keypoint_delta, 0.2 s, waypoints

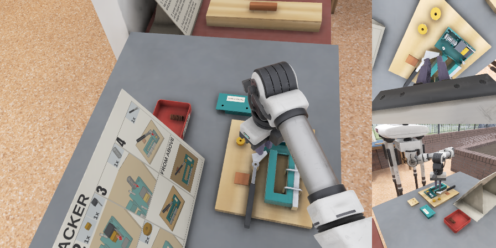R 98 662 367, -1 100 0, 82 0 57, 16. Base. Camera 741, -11 83 55, 99 13 0

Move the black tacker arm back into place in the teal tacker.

R485502468493500515505500484
